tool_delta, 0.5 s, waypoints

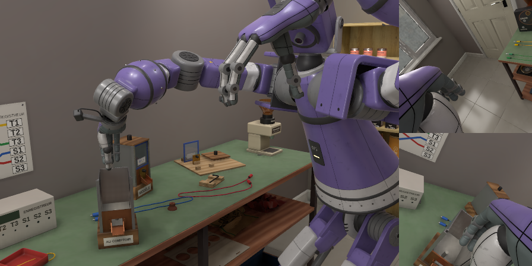R -250 321 1025, -3 100 6, -29 -6 95, 30, tips 15 24 124, 21 70 126, 4 69 125, -13 70 121. L 92 82 591, 0 100 0, 95 0 32, 96, tips 15 12 123, 21 -106 124, 4 -106 125, -13 -107 122. Base. Camera 611, 0 23 97, 100 2 0

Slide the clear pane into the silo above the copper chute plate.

R503503501500500500501t500499500i500500500m500500500r500500500 L503498500500500500500 B541434412
